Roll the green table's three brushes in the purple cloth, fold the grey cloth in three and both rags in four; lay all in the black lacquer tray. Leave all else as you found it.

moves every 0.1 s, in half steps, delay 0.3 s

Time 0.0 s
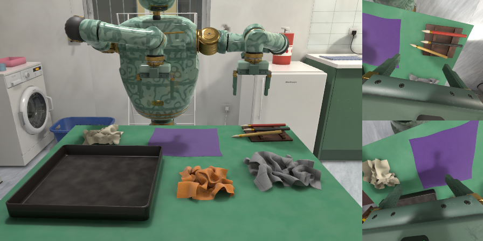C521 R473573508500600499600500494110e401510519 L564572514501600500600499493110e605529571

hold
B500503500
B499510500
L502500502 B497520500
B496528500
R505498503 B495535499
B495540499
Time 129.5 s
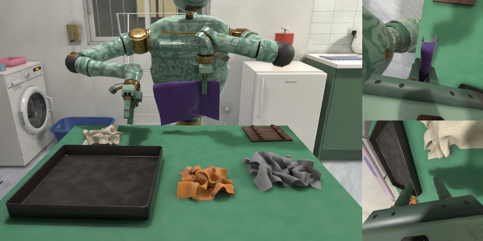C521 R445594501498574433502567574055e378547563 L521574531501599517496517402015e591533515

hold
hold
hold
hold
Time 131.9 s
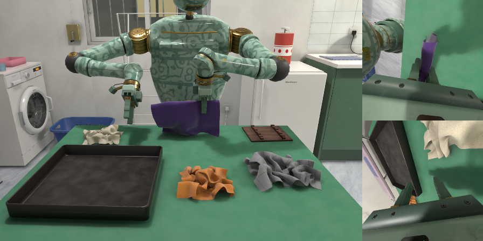C521 R445594501498574433502567574055e378547563 L520590516501597526496526403015e588548517

L498524476510500500500
L498524478510500500500
L499524480512500500500
L499524482510500500500
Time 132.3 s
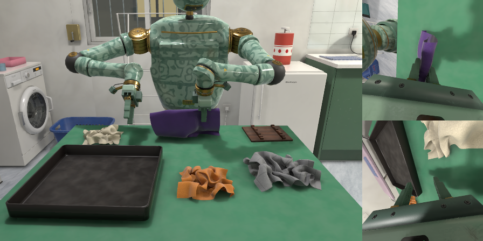C521 R445593501498574433502567574055e378547563 L519596509502594534496534406015e585551517

L499522484510500500500
L499522484510500500500
L500524486510500500500
L500522486510500500500
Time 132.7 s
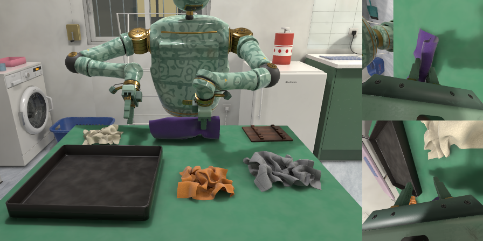C521 R445594501498574433502567574055e378547563 L519602504502591542496542410015e580554517

L498518488510500500500
L499516492508500499500
L501512494504500499500
L502506498502500500500
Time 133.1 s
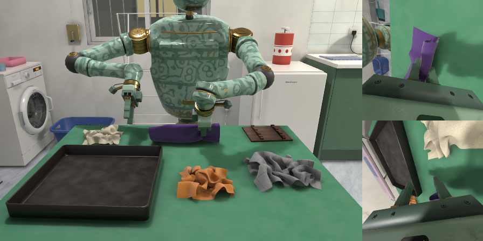C521 R445594501498574433502567574055e378547563 L519607500502586550496550414015e574556517

hold
hold
hold
R523498504498500500500
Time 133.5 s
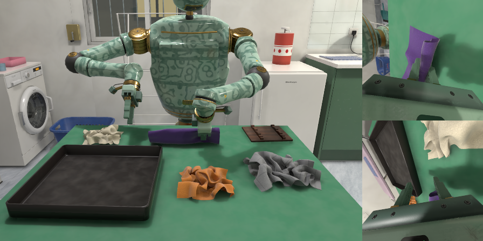C521 R445594501498574433502567574055e378547563 L519610499502584554496554416015e571556517

R550496507494500501500
R570496508490500502500
R583496510490500500500
R589496511488500500500
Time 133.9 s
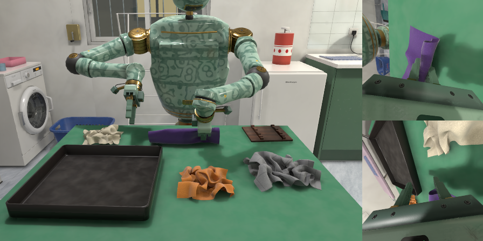C521 R448593502497573432502568573055e380548561 L518610499503584554497554416015e571556517

R587496509488500500500e585550442
R578496507490500500500e579542454
R568496506492500501500e572538469
R554502505494500501500e558532482
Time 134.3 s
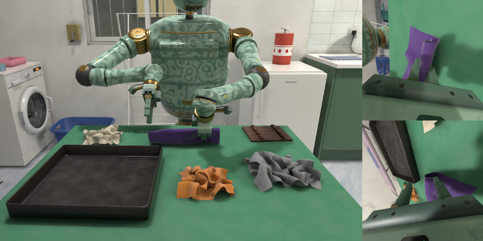C521 R466593504497568426502574568055e393559549 L519610499502584554497554416015e571556517

R545506502
R539512501498498500500
R535514500
R531518503498500500500
